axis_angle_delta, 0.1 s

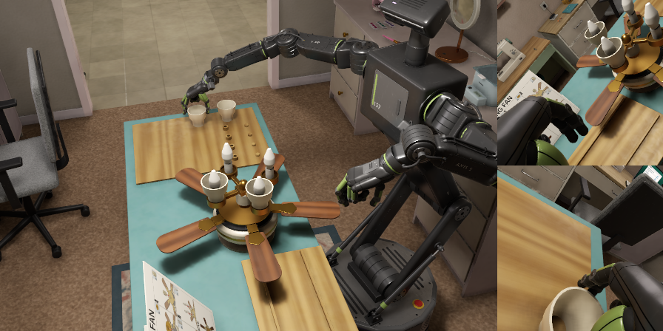R 512 -669 76, 1 0 -100, 86 -51 1, 76, tips 15 5 124, 23 101 126, 6 91 125, -10 40 65, -21 39 59. L 433 344 368, 0 0 -100, -82 57 0, 48, tips 15 -15 124, 24 -78 125, 6 -79 126, -9 -40 66, -22 -39 60. Base. Camera 1033 1063 1220, -31 -71 -63, -91 42 -4

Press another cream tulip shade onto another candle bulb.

right position: 0.0 0.0 0.0; gripper: 5.6; thumb: 0.1 2.1 -0.1; index: 0.0 -0.9 0.2; middle: 0.0 -1.1 -0.1; ring: 0.0 0.0 -0.3; little: 0.1 0.1 -0.3
left position: 0.0 0.0 0.0; gripper: 4.9; thumb: 0.0 0.1 0.0; index: 0.0 0.0 0.0; middle: 0.0 -0.1 0.0; ring: 0.0 0.0 0.0; little: 0.0 0.0 -0.1
base: 0.0 0.0 0.0
